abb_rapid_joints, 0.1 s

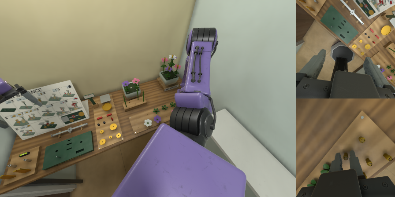R joints 145 55 -57 103 36 -13 -28, 177 -636 25, 3 -9 -100, -95 -32 0, 22. L joints 141 -7 29 62 16 -96 58, 565 37 405, 0 0 -100, 0 -100 0, 94. Torso joints 829. Base. Head -55 52. Camera 93 -62 730, 35 -50 -79, -82 -57 0
T_ROB_R: MoveAbsJ [145.0,55.0,-56.6,103.2,35.6,-13.3,-27.9], vmax, fine, tool0;
T_ROB_R: g_MoveTo 21.5;
T_ROB_L: MoveAbsJ [141.0,-7.2,28.8,62.3,16.3,-96.0,58.3], vmax, fine, tool0;
T_ROB_L: g_MoveTo 94.0;
Set_torso [829.1];
Set_base [0.0,0.0,0.0];
Set_head [-54.9,52.2];

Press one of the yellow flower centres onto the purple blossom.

T_ROB_R: MoveAbsJ [144.8,55.1,-56.4,103.1,35.6,-13.3,-27.8], vmax, fine, tool0;
T_ROB_L: MoveAbsJ [141.0,-7.3,28.8,62.3,16.3,-96.0,58.4], vmax, fine, tool0;
Set_head [-54.8,52.2];
